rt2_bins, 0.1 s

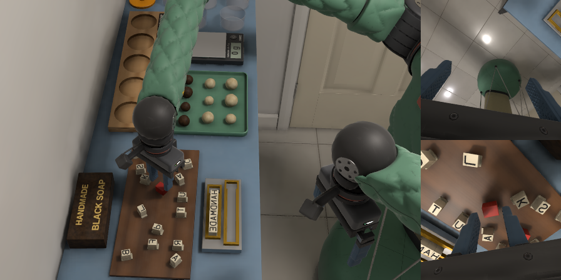R 809 -112 50, 0 0 -100, 51 -86 0, 34. L 595 242 250, 0 0 -100, 0 -100 0, 110. Camera 974 611 1038, -24 -61 -76, -93 36 1

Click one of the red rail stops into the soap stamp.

0 128 128 124 128 128 128 177 128 128 128 128 128 128 0
